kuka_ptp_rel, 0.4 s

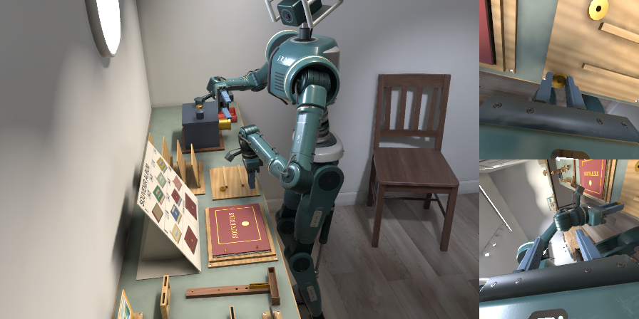R joints 24 49 -37 122 -56 57 24, 317 -44 281, -19 97 -16, 1 -16 -99, 60. L joints 18 37 -60 128 35 -101 72, 254 125 35, -1 -1 -100, 6 -100 1, 24. Torso joints 495. Base. Camera 402 1633 909, -6 -89 -45, -99 9 -5

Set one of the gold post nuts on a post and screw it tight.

R: PTP_REL {A1 -0.11, A2 -0.05, A3 -0.05, A4 -0.12, A5 -0.04, A6 0.03, A7 -0.18}
L: PTP_REL {A1 0.11, A2 3.92, A3 8.86, A4 0.55, A5 6.10, A6 -1.46, A7 8.56}
L: GRIP(0.0)
SET_torso({t1 1.1})
